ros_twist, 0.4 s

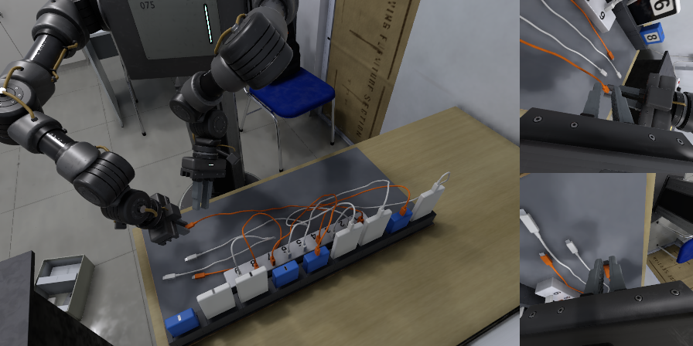R 513 -27 833, -29 33 -90, -93 -30 19, 11. L 480 26 884, 64 -19 -75, 51 -62 59, 19. Base. Camera 975 181 1529, -68 0 -74, 6 100 -5

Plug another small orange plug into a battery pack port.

right_twist: {linear: {x: -0.008, y: 0.034, z: 0.026}, angular: {x: 0.51, y: 0.47, z: -0.10}}
right_gripper: {position: 0.000}
left_twist: {linear: {x: 0.000, y: 0.000, z: 0.000}, angular: {x: 0.00, y: 0.00, z: 0.00}}
left_gripper: {position: 0.019}
cmd_vel: {linear: {x: 0.000, y: 0.000}, angular: {z: 0.000}}
